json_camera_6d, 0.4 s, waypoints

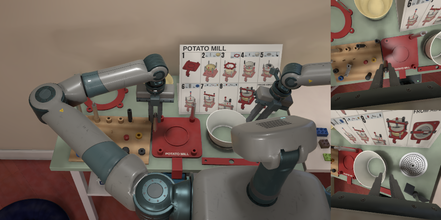R 341 44 1311, -32 61 72, 95 22 24, 26. L -37 32 1271, -2 65 76, 100 3 0, 16. Base. Camera 1131, 1 -65 -76
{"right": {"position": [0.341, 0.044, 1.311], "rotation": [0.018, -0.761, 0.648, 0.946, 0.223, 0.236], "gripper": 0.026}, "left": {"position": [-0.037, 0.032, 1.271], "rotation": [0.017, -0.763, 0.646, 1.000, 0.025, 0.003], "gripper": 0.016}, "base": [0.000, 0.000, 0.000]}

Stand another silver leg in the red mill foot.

{"right": {"position": [0.341, 0.044, 1.310], "rotation": [0.018, -0.761, 0.649, 0.946, 0.223, 0.236], "gripper": 0.026}, "left": {"position": [0.067, 0.073, 1.246], "rotation": [0.013, -0.759, 0.651, 1.000, 0.012, -0.006], "gripper": 0.008}, "base": [0.000, 0.000, 0.000]}
